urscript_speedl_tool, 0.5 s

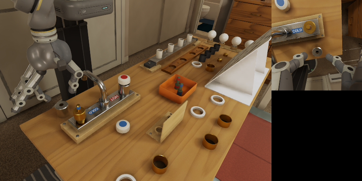R -229 363 464, 0 100 -1, -81 0 -59, 57, tips 0 -41 176, 30 124 157, 0 39 178, -30 121 160. Base. Camera 468, 3 60 80, 100 -4 0

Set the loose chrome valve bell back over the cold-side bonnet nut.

speedl(in_tool([-0.019, 0.005, 0.033, -0.01, 0.00, -0.38]), a=5)
rq_move(159)
set_thumb([0.000, 0.000, 0.000])
set_index([0.000, 0.000, 0.000])
set_middle([0.000, 0.000, 0.000])
set_ring([0.000, -0.005, 0.004])
set_base([0.000, 0.000, 0.000])
